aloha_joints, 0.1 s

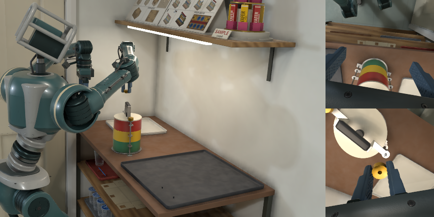R joints 111 -8 -93 44 -71 102 -149, 523 54 286, -1 -2 -100, -38 92 -2, 24. L joints 113 29 -74 121 -58 102 -108, 281 73 296, -1 1 -100, 43 90 0, 110. Torso joints 367. Base. Camera -782 -1447 725, 70 67 -26, 70 -71 5
[1.967, 0.506, -1.296, 2.113, -1.014, 1.772, -1.878, 1.00, 1.940, -0.140, -1.625, 0.769, -1.244, 1.781, -2.603, 0.21, 0.367, 0.000, 0.000, 0.000]

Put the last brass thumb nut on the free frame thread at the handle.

[1.967, 0.506, -1.295, 2.113, -1.014, 1.772, -1.878, 1.00, 1.897, -0.189, -1.640, 0.724, -1.276, 1.736, -2.673, 0.17, 0.367, 0.000, 0.000, 0.000]
